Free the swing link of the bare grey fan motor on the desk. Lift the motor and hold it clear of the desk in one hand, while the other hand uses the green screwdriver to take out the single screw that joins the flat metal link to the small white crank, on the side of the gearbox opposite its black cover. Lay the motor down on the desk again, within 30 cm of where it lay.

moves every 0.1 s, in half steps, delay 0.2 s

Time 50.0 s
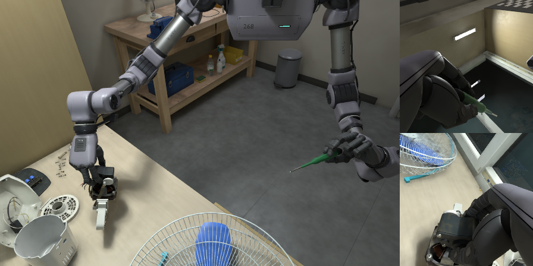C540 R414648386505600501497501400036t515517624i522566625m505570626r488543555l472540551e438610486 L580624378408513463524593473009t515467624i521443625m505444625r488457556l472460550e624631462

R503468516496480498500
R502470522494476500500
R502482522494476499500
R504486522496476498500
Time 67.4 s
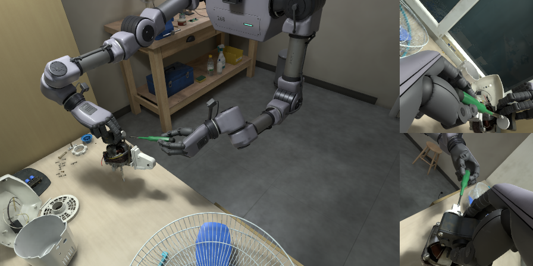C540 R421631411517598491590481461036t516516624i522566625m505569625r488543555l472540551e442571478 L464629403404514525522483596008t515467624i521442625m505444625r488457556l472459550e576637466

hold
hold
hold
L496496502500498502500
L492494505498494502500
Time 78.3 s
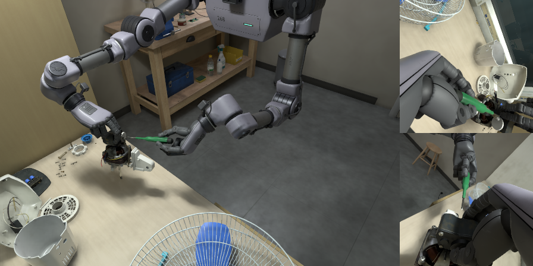C540 R421631411518598491590480461037t516515624i522566626m505569625r488543555l472540551e442571478 L462629404404514524514450585007t513466624i521443625m505445625r488457556l472459550e574637461

Ri499486495 L500502498463502511500
Ri499486496
Ri499486496 Lt505475490i499516494m500512494
Ri499486496 Lt504482494i499513496m500509496
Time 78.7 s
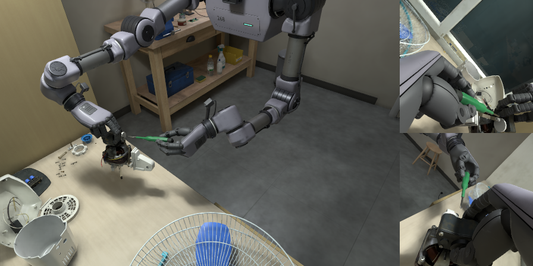C540 R421631411517598491590480461037t516515624i522566626m505569625r488543555l472540551e442571478 L463629404403513522520483597007t513466624i521443625m505445625r488457556l472459550e574637467

Ri499486495 L498500500500500500500i499513495
Ri499486495
Ri499486495 Lt504481493m500508496
Ri499486496
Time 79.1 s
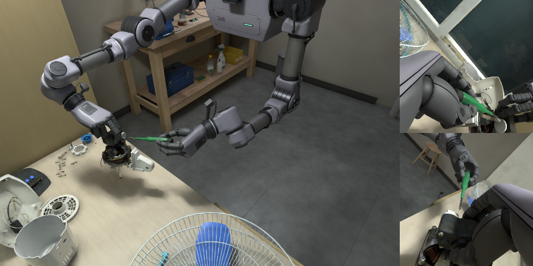C540 R421631411517598491590480461037t516515624i522566626m505569625r488543555l472540551e442571478 L462629404403513522520483597008t514467624i521443626m505445625r488457556l472459550e574637468

Ri499486496
Ri499486496
Rt501533491i499486495
Ri499486495
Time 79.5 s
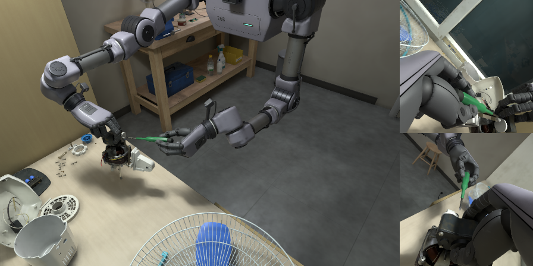C540 R421631411517598491590480461037t516515624i522566626m505569625r488543555l472540551e442571478 L462629404403513522520483597008t515467624i521443625m505445625r488457556l472459550e574637468

Ri499486495
Ri499486496
Ri499486496
Ri499486496
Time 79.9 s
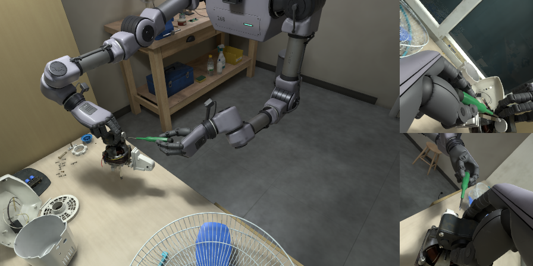C540 R421631411517598491590480461037t515515624i522566626m505569625r488543555l472540551e442571478 L462629404403513522520483597008t515467624i521443625m505445625r488457556l472459550e574637468

Rt502533491i499486495m500484493
Ri499486495 L500500498500500498500
Ri499486495 L500502498500500496500
Ri499486496 L498504498498500494500
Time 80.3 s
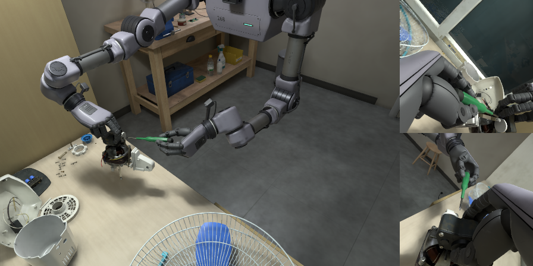C540 R421631411517598491590480461037t515515624i522566626m505569625r488543555l472540551e442571478 L462629404403513522520483597008t515467624i521443625m505445625r488457556l472459550e574637467

Ri499486496
Rt503533491i499486496 L498502498500500498500
Ri499486495
Ri499486495
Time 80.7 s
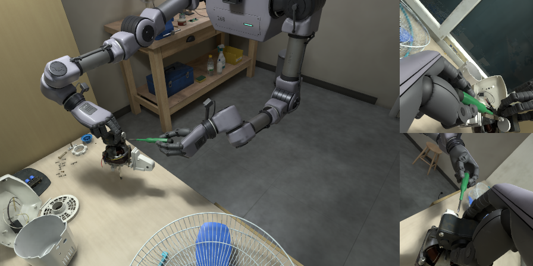C540 R421631411517598491590480461037t515515624i522566626m505569625r488543555l472540551e442571478 L462630403404516522519483597008t515467624i521443625m505445625r488457556l472459550e574637467

Ri499486495
hold
Ri499486496
Ri499486496
Ri499486496
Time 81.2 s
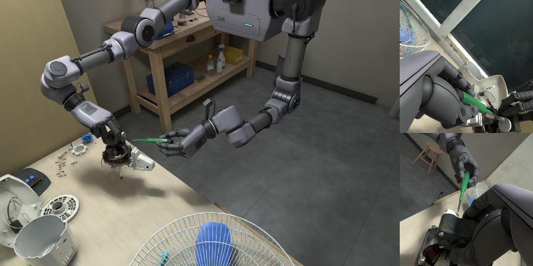C540 R421631411517598491590480461037t515515624i522566626m505569625r488543555l472540551e442571478 L462630403404517522519483597008t515467624i521443625m505445625r488457556l472459550e574637467

Ri499486495
Ri499486495
Ri499486495m500484494
hold
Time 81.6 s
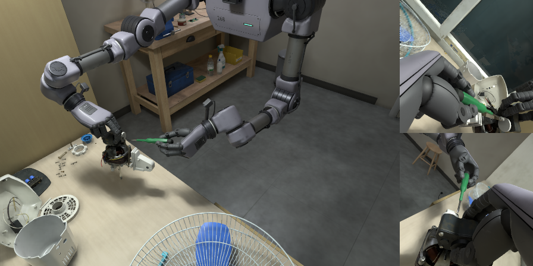C540 R421631411517598491590480461037t516515624i522566626m505569625r488543555l472540551e442571478 L462630403404517522519483597008t515467624i521443625m505445625r488457556l472459550e574637467

Ri499486496
Ri499486496
hold
Ri499486495
Ri499486495
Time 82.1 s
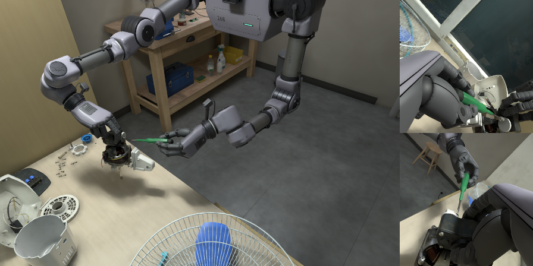C540 R421631411517598491590480461037t516516624i522566626m505569625r488543555l472540551e442571478 L462630403404517522519483597008t515467624i521443625m505445625r488457556l472459550e574637467

Ri499486495
hold
hold
hold
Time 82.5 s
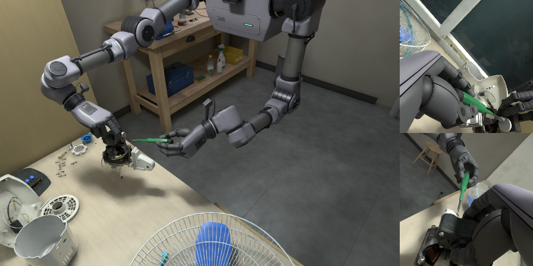C540 R421631411517598491590480461037t516515624i522566626m505569625r488543555l472540551e442571478 L462630403404517522519483597008t515467624i521443625m505445625r488457556l472459550e574637467

hold
hold
hold
hold
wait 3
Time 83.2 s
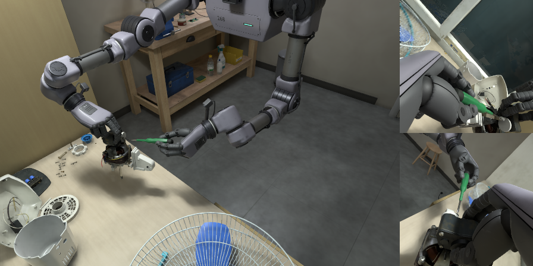C540 R421631411517598491590480461037t516515624i522566626m505569625r488543555l472540551e442571478 L462630403404517522519483597008t515467624i521443625m505445625r488457556l472459550e574637467

Lt501481493
hold
hold
hold
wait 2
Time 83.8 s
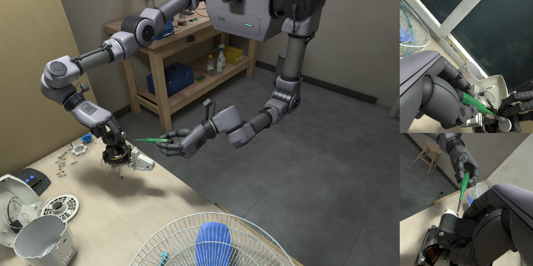C540 R421631411517598491590480461037t516515624i522566626m505569625r488543555l472540551e442571478 L462630403404517522519483597008t514467624i521443625m505445625r488457556l472459550e574637467

hold
L498496500500500498500
L496492502
L494494502500502498500
L492498501
L492498501t503481494
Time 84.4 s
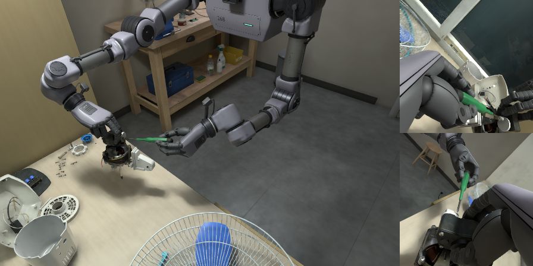C540 R421631411517598491590480461037t516515624i522566626m505569625r488543555l472540551e442571478 L462630404404518522519483597008t514467624i521443625m505445625r488457556l472459550e573637466

L492498501
L490500501
Ri499486496 L488500501
Ri499487496 L486500503t503478491i499515494m500509495
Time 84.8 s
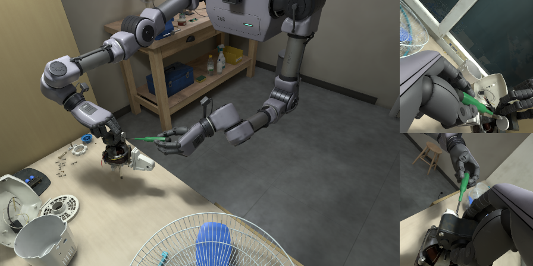C540 R421631411517598491590480461037t515515624i522566625m505569625r488543555l472540551e442571478 L460630404404518523520483597008t515467624i521443625m505445625r488457556l472459550e572637467

L484500503504500500500t504475490i499516493m500510495
Ri500489496m500486494 L486500501528498494500t504472488i499517492m500512494
Rt506536491i500490497 L492502497555496487500
Rt508536491i500491497 L493502493569494482500
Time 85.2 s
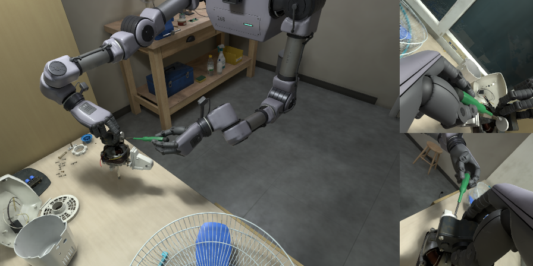C540 R420631411517598491590481461037t512513624i522563625m505567625r488543555l472540551e442571478 L458630405405518524519475595007t515467624i521443625m505445625r488457556l472459550e570637466

Ri500491497 L493502493571494480500
Ri500491497 L494502495569494482500
Ri500491497 L494502497571494482500t509473488i499516493m500513493
L494502497571494482500
